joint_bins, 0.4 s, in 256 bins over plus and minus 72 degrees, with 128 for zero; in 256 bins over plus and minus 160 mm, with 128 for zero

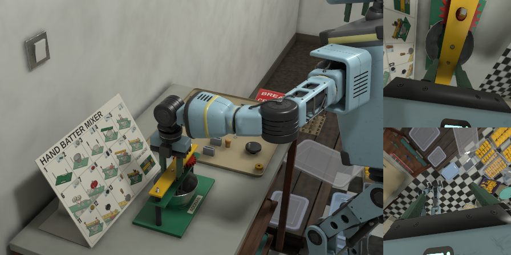R joints 10 126 26 117 126 -82 37, 383 -348 346, 0 0 -100, 0 -100 0, 110. L joints 103 109 -89 87 -86 83 -84, 242 719 145, 0 0 -100, -88 -47 1, 39. Torso joints 443. Base. Camera -730 1453 1067, 65 -54 -53, -64 -77 1

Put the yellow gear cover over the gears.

128 128 128 128 128 128 128 255 128 129 128 130 128 127 129 72 128 128 128 128
